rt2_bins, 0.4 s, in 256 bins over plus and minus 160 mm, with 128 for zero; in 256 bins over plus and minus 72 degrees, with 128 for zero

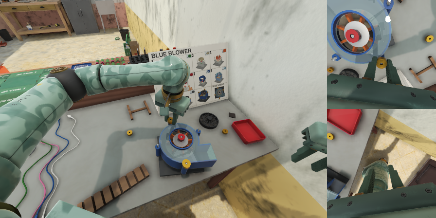R 390 -320 175, 0 0 -100, -30 -95 0, 34. L 470 76 135, 0 0 -100, 28 96 0, 23. Base. Head 15 46. Camera 155 21 525, 67 18 -72, 26 -97 0

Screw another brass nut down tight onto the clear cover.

0 128 128 128 128 128 128 176 128 128 128 128 128 70 255 128 128 128 128 128
